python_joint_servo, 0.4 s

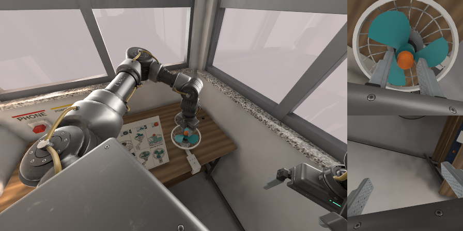R joints 127 23 -107 139 -63 21 -153, 355 -152 336, 0 0 -100, 0 100 0, 110. L joints 98 36 -113 112 -71 0 -20, 479 258 163, 0 0 -100, -8 -100 0, 39. Torso joints 807. Base. Head 40 45. Camera 113 52 706, 55 45 -70, 64 -77 0
right.servo_j([2.222, 0.400, -1.860, 2.432, -1.098, 0.370, -2.678])
right.gripper.move(0.110)
left.servo_j([1.712, 0.631, -1.973, 1.948, -1.235, -0.006, -0.354])
left.gripper.move(0.039)
torso.move(0.807)
base.move(0.000, 0.000, 0.000)
head.move(0.691, 0.779)

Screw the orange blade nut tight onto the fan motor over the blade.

right.servo_j([2.208, 0.397, -1.867, 2.436, -1.097, 0.350, -2.675])
left.servo_j([1.704, 0.627, -1.987, 1.943, -1.219, -0.017, 0.466])
torso.move(0.814)
